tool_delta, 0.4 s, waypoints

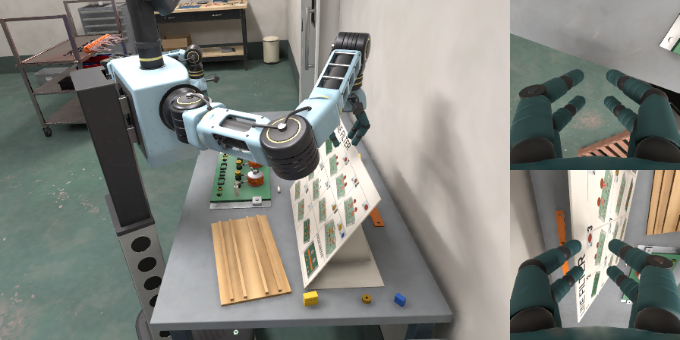R 200 422 816, -1 100 1, -100 -1 -6, 29, tips 19 -23 131, 19 23 131, -19 23 131, -19 -23 131. L -260 564 1430, 0 100 0, 33 0 -94, 25, tips 19 20 131, 19 -20 131, -19 -20 131, -19 20 131. Base. Camera 713, -3 53 85, 100 6 0

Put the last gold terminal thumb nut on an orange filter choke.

R520476491502501508500i500500500m500499500r500501500 L500500500i500500500m500500499r500500500 B500500500
